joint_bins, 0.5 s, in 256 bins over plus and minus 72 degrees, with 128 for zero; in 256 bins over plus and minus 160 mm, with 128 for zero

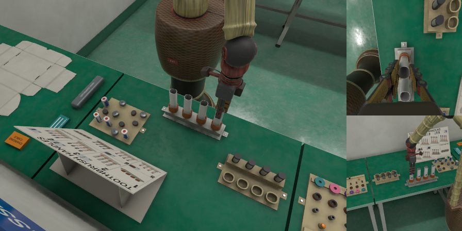R joints -40 16 37 93 0 35 -53, 435 346 148, -1 0 -100, 100 6 -1, 24. Torso joints 298. Base. Camera 895 424 787, -47 -29 -84, -50 86 -2

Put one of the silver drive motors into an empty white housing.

128 128 128 128 128 128 128 73 128 128 128 128
